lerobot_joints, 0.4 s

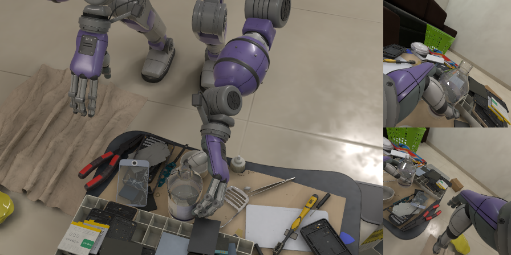R joints 117 37 -99 121 -153 81 -87, 553 -60 421, 0 0 -100, 100 0 0, 96, tips 15 -12 123, 21 106 124, 4 106 125, -13 107 122. L joints 53 13 -14 80 -23 -21 111, 700 174 325, 67 -55 -50, -63 -78 0, 80, tips 15 1 124, 21 -94 125, 4 -95 125, -12 -96 122. Torso joints 7. Camera 1307 321 1268, -64 -14 -76, -25 97 2
{"right_j1.pos": 116.6, "right_j2.pos": 36.7, "right_j3.pos": -98.8, "right_j4.pos": 120.6, "right_j5.pos": -153.0, "right_j6.pos": 81.1, "right_j7.pos": -86.6, "right_grip.pos": 100, "right_thumb_x.pos": 14.9, "right_thumb_y.pos": -12.0, "right_thumb_z.pos": 123.1, "right_index_x.pos": 21.1, "right_index_y.pos": 105.7, "right_index_z.pos": 124.2, "right_middle_x.pos": 3.9, "right_middle_y.pos": 106.3, "right_middle_z.pos": 125.3, "right_ring_x.pos": -12.6, "right_ring_y.pos": 106.7, "right_ring_z.pos": 121.6, "left_j1.pos": 53.2, "left_j2.pos": 12.7, "left_j3.pos": -14.2, "left_j4.pos": 80.3, "left_j5.pos": -23.0, "left_j6.pos": -21.1, "left_j7.pos": 111.2, "left_grip.pos": 83, "left_thumb_x.pos": 15.3, "left_thumb_y.pos": 0.6, "left_thumb_z.pos": 124.4, "left_index_x.pos": 21.0, "left_index_y.pos": -94.1, "left_index_z.pos": 125.4, "left_middle_x.pos": 4.1, "left_middle_y.pos": -94.8, "left_middle_z.pos": 125.2, "left_ring_x.pos": -12.4, "left_ring_y.pos": -95.5, "left_ring_z.pos": 121.6, "t1.pos": 7.0}

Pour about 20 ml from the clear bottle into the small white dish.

{"right_j1.pos": 116.6, "right_j2.pos": 36.7, "right_j3.pos": -98.8, "right_j4.pos": 120.6, "right_j5.pos": -153.0, "right_j6.pos": 81.1, "right_j7.pos": -86.6, "right_grip.pos": 100, "right_thumb_x.pos": 14.9, "right_thumb_y.pos": -12.0, "right_thumb_z.pos": 123.1, "right_index_x.pos": 21.1, "right_index_y.pos": 105.6, "right_index_z.pos": 124.3, "right_middle_x.pos": 3.9, "right_middle_y.pos": 106.3, "right_middle_z.pos": 125.3, "right_ring_x.pos": -12.6, "right_ring_y.pos": 106.7, "right_ring_z.pos": 121.6, "left_j1.pos": 53.2, "left_j2.pos": 12.7, "left_j3.pos": -14.2, "left_j4.pos": 80.4, "left_j5.pos": -23.0, "left_j6.pos": -21.1, "left_j7.pos": 111.2, "left_grip.pos": 69, "left_thumb_x.pos": 15.4, "left_thumb_y.pos": -7.1, "left_thumb_z.pos": 124.4, "left_index_x.pos": 21.0, "left_index_y.pos": -86.3, "left_index_z.pos": 125.4, "left_middle_x.pos": 4.1, "left_middle_y.pos": -87.0, "left_middle_z.pos": 125.2, "left_ring_x.pos": -12.4, "left_ring_y.pos": -87.7, "left_ring_z.pos": 121.5, "t1.pos": 7.0}
